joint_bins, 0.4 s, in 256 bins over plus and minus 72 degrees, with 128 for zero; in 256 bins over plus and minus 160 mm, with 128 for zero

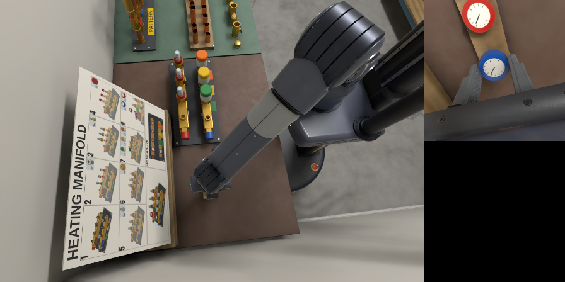R joints -34 52 79 0 50 124, 478 279 57, -1 -1 -100, -100 1 1, 39. Torso joints 519. Base. Camera 507 369 801, -6 -31 -95, -99 12 3

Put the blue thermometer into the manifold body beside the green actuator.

140 111 143 128 130 116 79 128 128 128 128
